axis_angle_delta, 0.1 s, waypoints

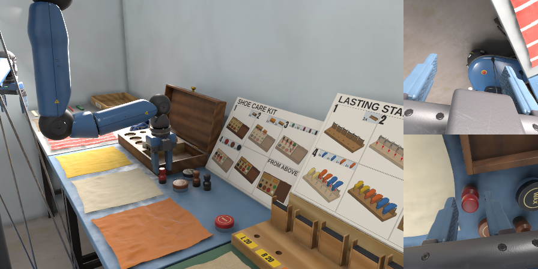R 265 -435 57, 0 0 -100, 70 -71 0, 39. L 519 339 167, 0 0 -100, 0 -100 0, 94. Base. Camera -808 -805 548, 93 20 -31, 21 -98 0

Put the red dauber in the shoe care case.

right position: 0.0 0.0 -0.9; rotation: -0.34 0.33 0.88 0.3
left position: 0.0 0.0 0.0
base: 0.0 0.0 0.0
